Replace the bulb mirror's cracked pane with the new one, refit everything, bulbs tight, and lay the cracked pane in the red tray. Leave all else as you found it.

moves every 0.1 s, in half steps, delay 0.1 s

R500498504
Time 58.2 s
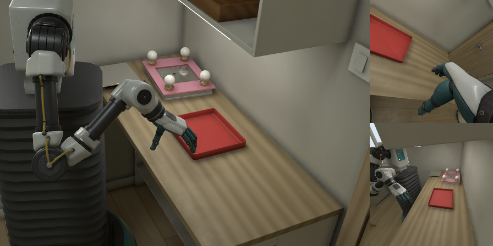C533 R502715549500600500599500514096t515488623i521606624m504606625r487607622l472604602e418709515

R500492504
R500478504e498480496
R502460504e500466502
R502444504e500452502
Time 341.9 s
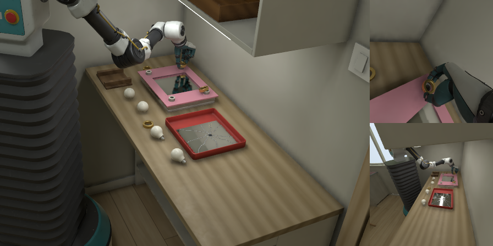C533 R510739740500600500549500587034t515522624i524571625m506571625r490542556l478542551e458686649

R496506500
Rt500517496r500501499
hold
hold
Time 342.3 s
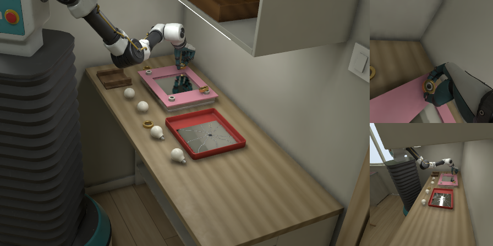C533 R509740740500600501549499587034t514522624i524571625m506571625r490543556l478542551e457686649

R498500500
R498504500t501513498i499493499m500494498
R498504500t500504499i500498499m500498499
Rt500499500i500501500m500501500
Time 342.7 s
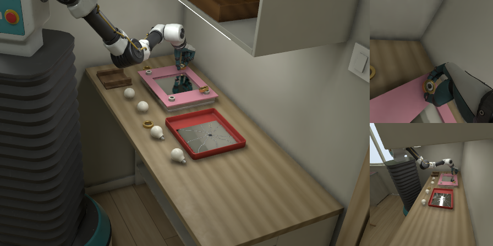C533 R509741740500600500549500587035t514521624i524571626m506572625r490543555l478542551e457686649

Rt500497500i500503500m500503500
Rt500495500i500505500m500505500
Rt501494500i500507500m500507500r500498504l501498503
Ri500505500m500505500r500499503l501497504
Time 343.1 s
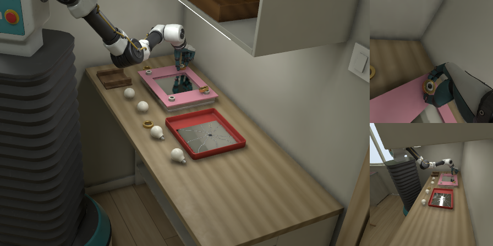C533 R509741740500600501549499587045t514516624i524577625m506577625r490543556l478542551e457686649

Rt501498500i500502500m500502500r500498507l500498504
Rr500499504l501498504
hold
Rr500500502l501499503
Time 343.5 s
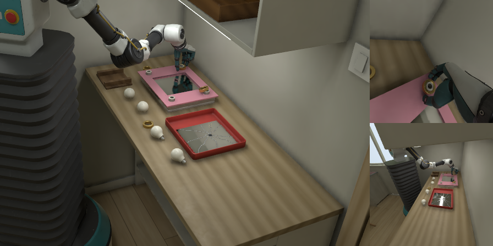C533 R509741740500600501549499587049t515514624i524579625m506579625r490541563l479538557e457686649

Rr500500502
Rr500500502
Rr500500502l500500501
Rt500493500i500508500m500508500r500500502
Rl500501501
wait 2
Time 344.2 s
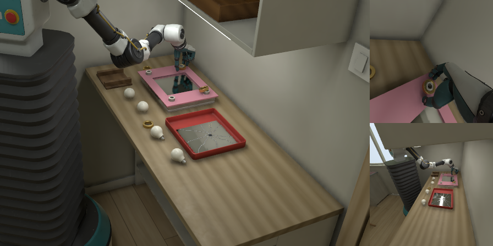C533 R509741740500600501549499587062t515509624i524586625m506586625r490541566l479539559e457686649

hold
hold
R498486498
R498466498
R492452499
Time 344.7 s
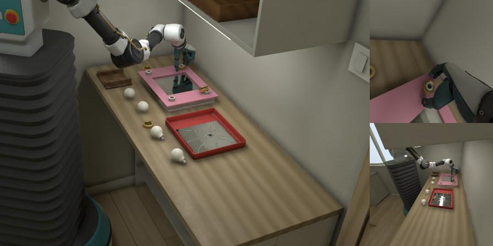C533 R510739740500600501549499587064t515508624i524587625m506587625r490541566l479539559e458686649

R480450504
R457468510t500501500i500498500m500498500
R432494518498498500500
R412516522t500504500i500499500m500499500
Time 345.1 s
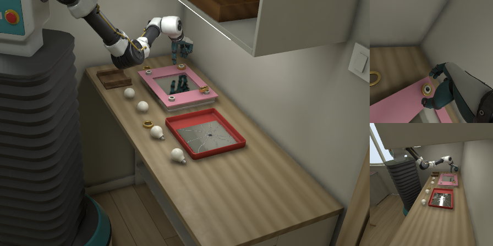C533 R503733742500600500549499587062t515508624i524585625m506585625r490541566l479539559e455688648

R403522525t501509500i500497500m500497500r500500498l500500499
R403522525t500503500i500498500m500498500r500499500l500499500
R403524525t500508500i499495500m500495500r500500498l500500499
R405524526t500498500i500498500m500498500r500500501l500500501
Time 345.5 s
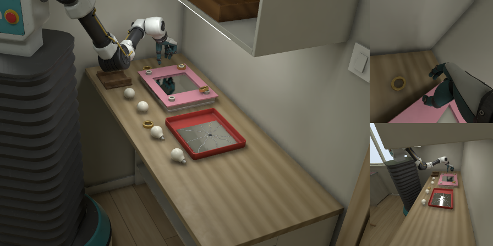C533 R484738746500600500548500588053t515514624i524583625m506583625r490540565l479539559e441694651

R407522526i500499500m500499500
R424516519t500496500
R457508510
hold
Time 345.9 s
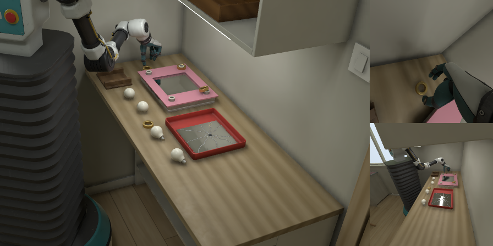C533 R470742750500600500548500588054t515512624i524581625m506582625r490540566l478539560e430696654

hold
hold
hold
R498512500
